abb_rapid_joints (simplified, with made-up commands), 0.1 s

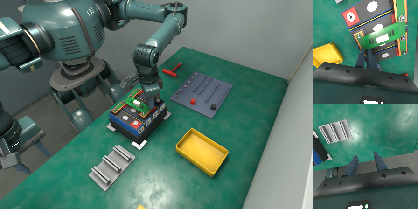R joints 102 75 -90 110 -83 100 -150, 400 -372 992, 0 0 -100, 8 -100 0, 46. L joints 91 16 -90 90 -89 90 133, 455 11 927, 1 0 -100, -86 52 -1, 9. Torso joints 351. Base. Camera 791 -312 1425, -47 49 -73, 76 65 -4
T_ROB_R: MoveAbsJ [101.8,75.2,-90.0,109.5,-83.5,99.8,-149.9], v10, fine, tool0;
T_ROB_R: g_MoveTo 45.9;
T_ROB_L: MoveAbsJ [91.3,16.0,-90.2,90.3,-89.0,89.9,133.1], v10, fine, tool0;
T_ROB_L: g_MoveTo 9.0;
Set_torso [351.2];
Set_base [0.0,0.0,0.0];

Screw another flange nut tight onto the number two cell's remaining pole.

T_ROB_L: MoveAbsJ [91.1,16.1,-89.9,90.3,-89.1,90.1,110.3], v20, fine, tool0;
T_ROB_L: g_MoveTo 0.0;
